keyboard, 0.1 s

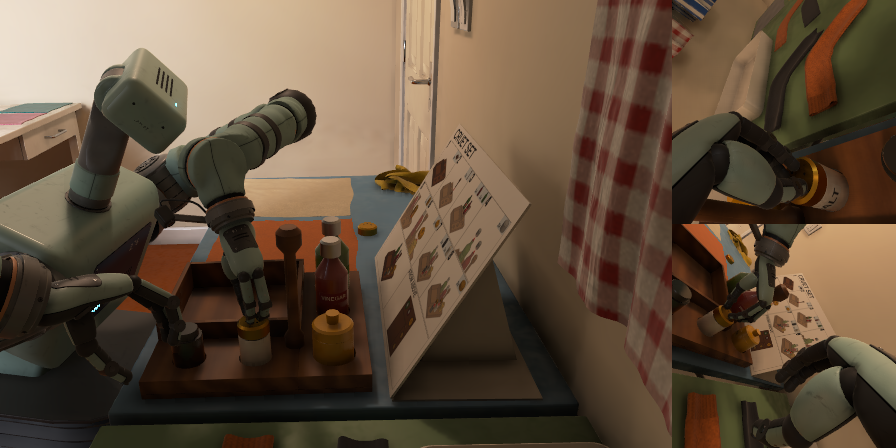R -188 310 461, 40 91 8, 63 -34 70, 40, tips 13 13 104, 18 66 105, 4 65 105. L -123 385 662, 5 100 2, -52 1 86, 8, tips 13 -29 105, 17 -50 106, 3 -50 106. Base. Camera 482, -1 37 93, 100 2 0

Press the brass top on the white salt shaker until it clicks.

R> x1 L> f2 x1
